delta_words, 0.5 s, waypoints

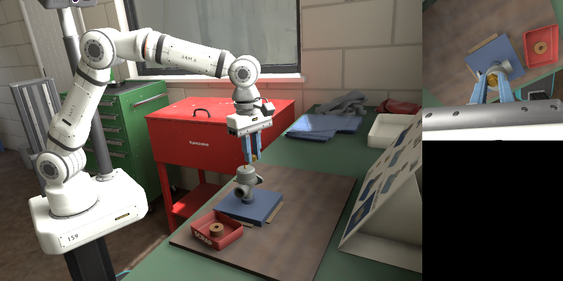R 69 348 777, 1 100 -1, -86 0 -51, 18. Base. Camera 1348, -4 35 94, 99 12 0

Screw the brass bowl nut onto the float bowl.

R left 21 down 13 away 19 ccw 7 close 18
